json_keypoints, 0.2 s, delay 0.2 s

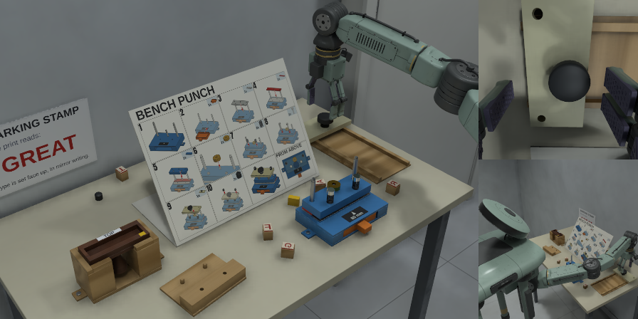R 849 -274 885, 0 0 -100, -97 25 0, 84. Base. Camera 171 993 1657, 50 -66 -55, -80 -60 -1
{"arm": {"points": [848.4, -274.0, 1005.2, 898.9, -287.2, 885.4, 798.5, -261.5, 885.0]}, "base": [0.0, 0.0, 0.000]}

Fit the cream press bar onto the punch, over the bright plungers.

{"arm": {"points": [849.4, -273.5, 970.9, 900.0, -286.7, 851.1, 799.5, -261.0, 850.7]}, "base": [0.1, 0.2, 0.000]}
